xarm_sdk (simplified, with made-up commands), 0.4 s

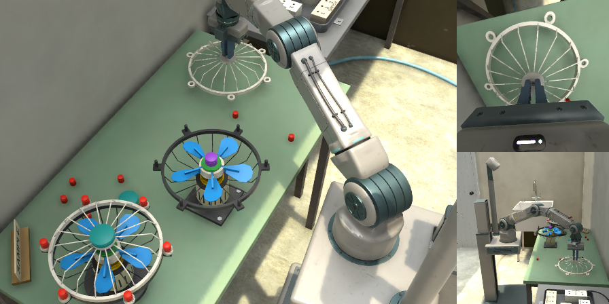R 582 -451 98, 0 0 -100, -97 23 -1, 9. Base. Camera 97 746 1199, 24 -59 -77, -93 -37 0
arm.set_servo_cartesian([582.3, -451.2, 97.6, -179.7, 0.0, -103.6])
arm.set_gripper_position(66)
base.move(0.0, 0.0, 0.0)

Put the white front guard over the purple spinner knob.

arm.set_servo_cartesian([559.8, -377.1, 163.2, -180.0, -0.3, -99.5])
arm.set_gripper_position(1)
